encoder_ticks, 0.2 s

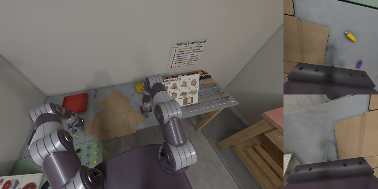R joints 1 58 15 93 0 13 3, 457 -195 12, 1 0 -100, 7 100 0, 0. L joints 22 65 14 72 0 28 -25, 495 362 12, 1 0 -100, 6 100 0, 0. Torso joints 832. Base. Camera 17 -22 845, 63 -19 -76, -29 -96 0
2059,2711,2219,3108,2044,2197,2087,0,2295,2787,2211,2872,2052,2366,1758,0,832,0,0,2048

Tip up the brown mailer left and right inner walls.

2050,2711,2219,3108,2041,2197,2099,0,2290,2781,2214,2879,2053,2360,1762,0,832,0,0,2048
